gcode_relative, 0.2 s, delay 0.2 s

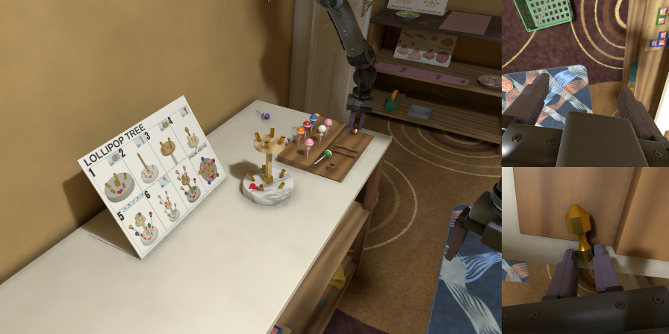R -173 -409 21, 0 -1 -100, 57 -82 1, 25. L 535 285 308, 0 0 -100, 0 -100 0, 94. Base. Camera 1113 354 814, -56 -60 -57, -73 68 1

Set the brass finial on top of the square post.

T1 G91 G1 X11.7 Y8.5 Z16.9 A-3.7 B5.4 C-0.2 S36.6
